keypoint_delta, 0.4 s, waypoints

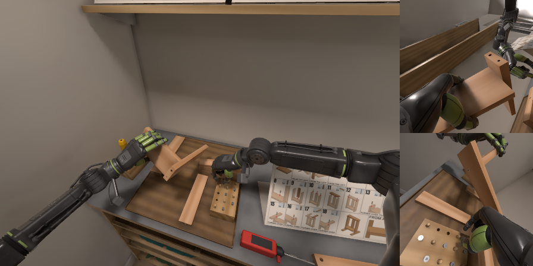R 81 538 388, 0 100 0, -89 0 47, 6, tips 15 32 124, 15 62 126, 6 44 75, -10 40 66, -22 39 60. L -155 420 440, 61 35 71, -49 87 0, 80, tips 14 -2 124, 21 -104 124, 3 -91 125, -12 -94 122, -28 -103 103. Base. Head -13 38. Camera 635, 0 61 79, 100 0 0

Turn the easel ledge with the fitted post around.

R500500500497500502505500497t500500500i500501500m500500498r500500500l500500499 L509488496474476524492528498t501446491i500523504m502515497r500508501l500507503 B500500500
